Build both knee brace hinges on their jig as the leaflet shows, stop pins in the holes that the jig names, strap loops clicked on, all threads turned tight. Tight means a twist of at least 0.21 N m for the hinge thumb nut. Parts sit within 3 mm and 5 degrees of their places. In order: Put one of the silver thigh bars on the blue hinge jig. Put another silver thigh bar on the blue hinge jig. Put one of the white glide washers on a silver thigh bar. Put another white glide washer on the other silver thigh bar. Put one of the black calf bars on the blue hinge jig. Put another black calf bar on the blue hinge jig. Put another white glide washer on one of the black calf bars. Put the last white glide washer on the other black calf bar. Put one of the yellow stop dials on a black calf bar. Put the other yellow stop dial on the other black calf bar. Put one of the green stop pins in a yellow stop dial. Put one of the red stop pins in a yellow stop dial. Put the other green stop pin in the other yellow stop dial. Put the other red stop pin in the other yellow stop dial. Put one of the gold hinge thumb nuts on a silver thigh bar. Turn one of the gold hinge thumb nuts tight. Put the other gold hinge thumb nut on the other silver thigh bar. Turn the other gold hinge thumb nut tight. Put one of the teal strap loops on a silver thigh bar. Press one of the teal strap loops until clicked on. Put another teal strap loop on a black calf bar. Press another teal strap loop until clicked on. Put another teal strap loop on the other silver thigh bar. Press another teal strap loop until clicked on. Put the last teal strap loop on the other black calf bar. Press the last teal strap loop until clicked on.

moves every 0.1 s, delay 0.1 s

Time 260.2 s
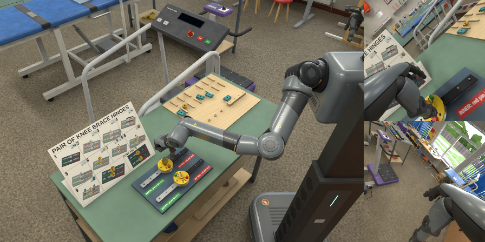C544 R706666575500600500534500594096t517487622i529606623m506607625r482607621e780633519 L483758469499600500566501425047t517495624i528407625m506456575r487460566e581698420

L513508559500494500500i499511500
L513508561500493500500t500486499m500500499r500500499
L513508560500493500500t499500500i500501500m500500499r500500501
L513507559500492500500t500499500i500506499r500500501
L513507559500492500500t500505500i500501500m500500501
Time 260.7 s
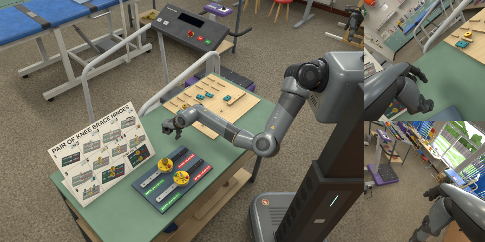C544 R706666575500600500534500594096t517487622i529606623m506607625r482607621e780633519 L490763501499600500575500434026t517481623i526421625m506456574r487460566e581710433

R500500500 L514508560500492501500
L514508560500492501500
L513508560500493500500
L513508560500493500500
L513508559500493500500
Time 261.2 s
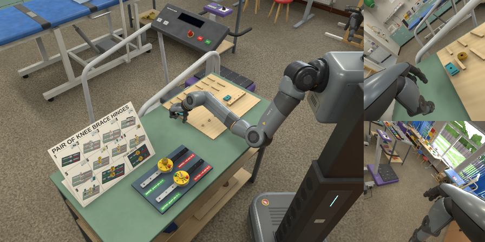C544 R706666575500600500534500594096t517487622i529606623m506607625r482607621e780633519 L498767534500600500584500447030t517486623i526422625m506456575r487460567e581721456

L513507558501494500500
L512506553501495501500
L510506545500496501500
L507506533500497500500
L505505521
